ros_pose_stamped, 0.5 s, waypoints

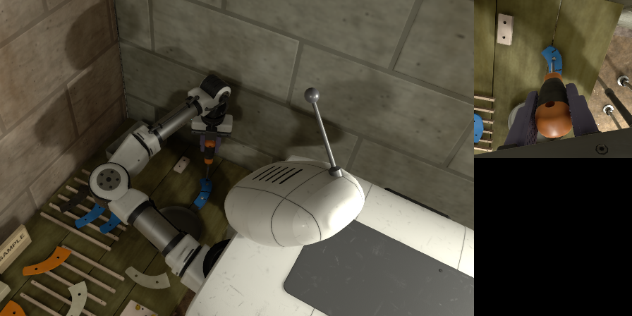R 525 -384 197, 1 1 -100, -88 -47 -2, 30. Base. Camera 83 434 1237, 26 -60 -76, -87 -49 9
pose: {position: {x: 0.5252, y: -0.3842, z: 0.1970}, orientation: {x: -0.857, y: 0.515, z: -0.004, w: 0.007}}
gripper: {position: 0.0302}
base: {forward: 0.0000, left: 0.0000, turn_left: 0.000}

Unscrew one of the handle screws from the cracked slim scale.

pose: {position: {x: 0.5237, y: -0.3848, z: 0.1876}, orientation: {x: -0.857, y: 0.515, z: -0.004, w: 0.007}}
gripper: {position: 0.0212}
base: {forward: 0.0001, left: 0.0000, turn_left: 0.000}
